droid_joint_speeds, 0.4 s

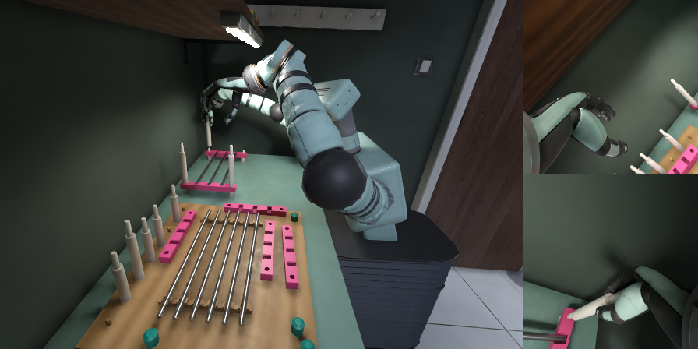R joints 120 71 -76 46 105 -89 52, 740 -468 196, 0 0 -100, 91 -42 0, 17, tips 13 23 105, 19 54 107, 3 51 106. L joints 143 83 -63 111 115 -101 86, 537 170 386, 41 -8 -91, -89 16 -42, 43, tips 9 -11 104, 18 -67 106, 4 -67 105. Torso joints 73. Base. Camera 394 778 512, 4 -90 -42, -100 -6 4

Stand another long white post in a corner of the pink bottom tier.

[0.00, 0.01, 0.00, 0.03, 0.00, -0.01, 0.03, 0.97, 0.000, 0.000, 0.000, 0.000, 0.000, 0.000, 0.000, 0.000, 0.000, 0.00, 0.00, 0.00, 0.00, 0.00, 0.00, 0.00, 0.46, 0.000, 0.000, 0.000, 0.000, 0.000, 0.000, 0.000, 0.000, 0.000, 0.000, 0.000, 0.000, 0.000]
